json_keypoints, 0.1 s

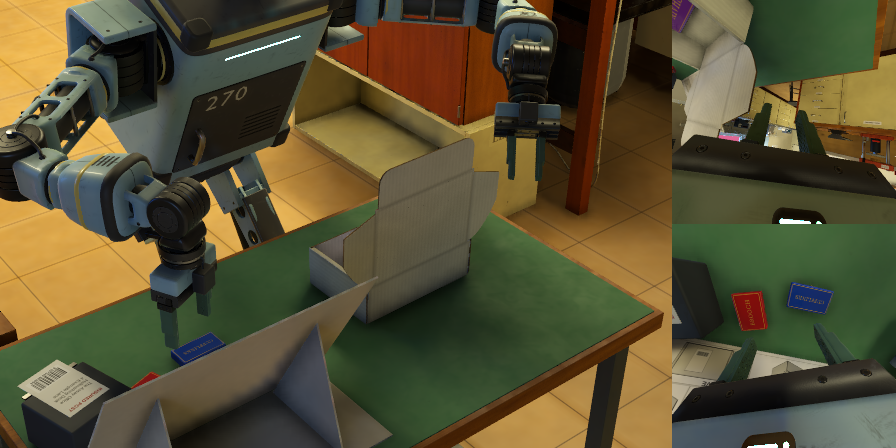R 539 -421 109, -1 0 -100, -43 90 0, 80. L 643 204 194, 55 -56 -62, 72 70 1, 35. Base. Camera 1732 -1093 1145, -66 53 -54, 63 78 0
{"right": {"points": [540.1, -420.1, 228.8, 560.2, -466.0, 108.8, 517.4, -375.3, 108.8]}, "left": {"points": [577.4, 271.7, 268.4, 663.1, 223.4, 194.6, 623.8, 185.2, 194.2]}, "base": [0.0, 0.0, 0.000]}

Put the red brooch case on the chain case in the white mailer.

{"right": {"points": [542.0, -465.7, 227.8, 556.3, -513.7, 107.8, 524.9, -418.5, 107.8]}, "left": {"points": [577.5, 271.8, 268.4, 663.2, 223.4, 194.5, 623.9, 185.3, 194.1]}, "base": [-0.1, 0.0, 0.000]}
